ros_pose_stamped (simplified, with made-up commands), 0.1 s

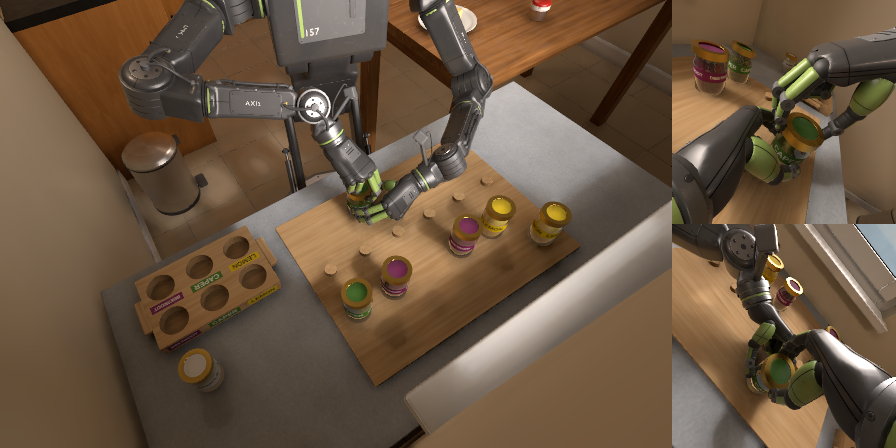R 432 -21 947, 0 0 -100, 78 63 0, 51, tips 14 13 124, 24 81 125, 6 79 125, -10 43 56, -22 42 50. L 434 -14 894, -44 -75 -49, -86 50 0, 51, tips 15 -13 124, 25 -79 125, 6 -79 125, -10 -43 56, -22 -41 51. Base. Camera 979 -170 1650, -55 9 -83, 22 97 -4
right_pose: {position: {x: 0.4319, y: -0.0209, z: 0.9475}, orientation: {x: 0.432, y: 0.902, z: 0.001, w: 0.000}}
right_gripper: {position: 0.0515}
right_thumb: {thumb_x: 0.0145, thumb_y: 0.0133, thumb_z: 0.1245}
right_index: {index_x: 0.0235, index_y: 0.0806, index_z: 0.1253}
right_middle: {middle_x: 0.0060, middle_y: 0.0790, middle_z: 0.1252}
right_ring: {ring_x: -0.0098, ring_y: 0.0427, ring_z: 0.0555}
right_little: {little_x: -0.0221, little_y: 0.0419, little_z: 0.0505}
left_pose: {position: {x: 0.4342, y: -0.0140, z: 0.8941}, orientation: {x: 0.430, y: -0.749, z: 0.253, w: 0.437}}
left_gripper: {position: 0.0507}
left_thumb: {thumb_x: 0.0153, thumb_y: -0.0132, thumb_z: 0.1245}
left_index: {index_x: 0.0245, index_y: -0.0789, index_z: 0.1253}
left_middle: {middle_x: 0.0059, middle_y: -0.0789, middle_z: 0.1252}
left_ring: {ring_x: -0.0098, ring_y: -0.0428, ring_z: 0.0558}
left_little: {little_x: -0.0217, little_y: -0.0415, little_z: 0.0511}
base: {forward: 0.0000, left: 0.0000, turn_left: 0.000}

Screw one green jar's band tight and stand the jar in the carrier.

right_pose: {position: {x: 0.4334, y: -0.0193, z: 0.9468}, orientation: {x: 0.620, y: 0.785, z: 0.000, w: 0.000}}
right_gripper: {position: 0.0363}
right_thumb: {thumb_x: 0.0193, thumb_y: 0.0443, thumb_z: 0.1175}
right_index: {index_x: 0.0221, index_y: 0.0645, index_z: 0.1232}
right_middle: {middle_x: 0.0057, middle_y: 0.0664, middle_z: 0.1222}
right_ring: {ring_x: -0.0099, ring_y: 0.0425, ring_z: 0.0556}
right_little: {little_x: -0.0218, little_y: 0.0419, little_z: 0.0505}
left_pose: {position: {x: 0.4335, y: -0.0143, z: 0.8905}, orientation: {x: 0.431, y: -0.748, z: 0.253, w: 0.436}}
left_gripper: {position: 0.0361}
left_thumb: {thumb_x: 0.0155, thumb_y: -0.0463, thumb_z: 0.1165}
left_index: {index_x: 0.0231, index_y: -0.0625, index_z: 0.1225}
left_middle: {middle_x: 0.0054, middle_y: -0.0629, middle_z: 0.1212}
left_ring: {ring_x: -0.0099, ring_y: -0.0429, ring_z: 0.0553}
left_little: {little_x: -0.0211, little_y: -0.0406, little_z: 0.0520}
